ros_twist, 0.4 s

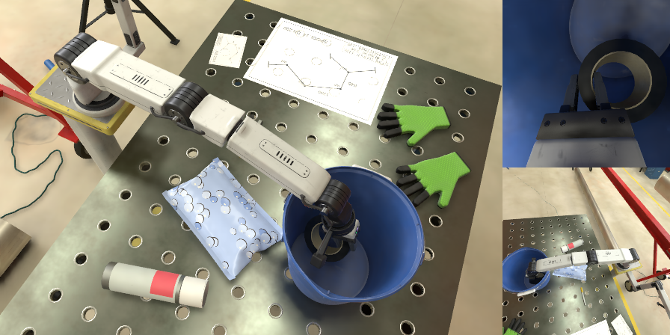R 833 -81 122, 38 -3 -93, -93 0 -38, 23. Camera 746 -430 995, -20 44 -88, 90 43 1

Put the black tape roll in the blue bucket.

twist: {linear: {x: -0.002, y: 0.001, z: -0.031}, angular: {x: 0.02, y: 0.00, z: 0.01}}
gripper: {position: 0.000}
